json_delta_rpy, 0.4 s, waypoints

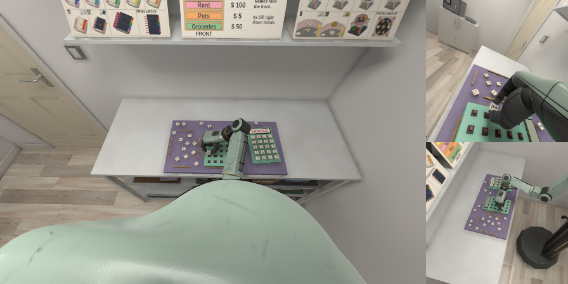R 520 184 930, -14 9 -99, 0 100 9, 7, tips 20 38 148, 21 74 150, 8 54 75, -14 52 68. Base. Camera 95 21 1754, 50 16 -85, 31 -95 0

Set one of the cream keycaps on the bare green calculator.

{"arm": {"position": {"x": -4.6, "y": -2.7, "z": -9.3}, "rotation": {"roll": -0.4, "pitch": 0.1, "yaw": 14.9}, "grip": 0.00, "thumb": {"thumb_x": 1.8, "thumb_y": 13.8, "thumb_z": -3.8}, "index": {"index_x": 2.0, "index_y": -13.1, "index_z": -4.0}, "middle": {"middle_x": 0.0, "middle_y": -0.6, "middle_z": 0.3}, "ring": {"ring_x": 0.0, "ring_y": -0.6, "ring_z": -0.1}}}
